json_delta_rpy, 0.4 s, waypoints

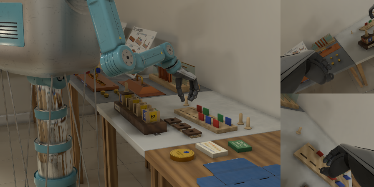R 394 -370 91, 1 -2 -100, 88 -48 1, 16, tips 15 31 125, 21 62 126, 4 62 126. L 338 285 217, 0 -15 -99, -94 34 -5, 12, tips 15 -33 124, 21 -60 126, 4 -61 125. Base. Camera -1142 -1380 553, 75 61 -23, 63 -78 -3

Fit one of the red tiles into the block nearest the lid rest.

{"right": {"position": {"x": 75.3, "y": -10.8, "z": -25.5}, "rotation": {"roll": 0.9, "pitch": 0.1, "yaw": 1.8}, "thumb": {"thumb_x": 0.2, "thumb_y": -0.6, "thumb_z": 0.0}, "index": {"index_x": 0.0, "index_y": 0.6, "index_z": 0.0}, "middle": {"middle_x": 0.0, "middle_y": 0.6, "middle_z": 0.0}}, "left": {"position": {"x": -0.3, "y": 0.2, "z": 0.0}, "grip": 0.12, "thumb": {"thumb_x": 0.1, "thumb_y": 0.5, "thumb_z": 0.0}, "index": {"index_x": 0.0, "index_y": -0.7, "index_z": 0.0}, "middle": {"middle_x": 0.0, "middle_y": -0.1, "middle_z": 0.0}}, "base": {"forward": 0.0, "left": -0.1, "turn_left": 0.0}}
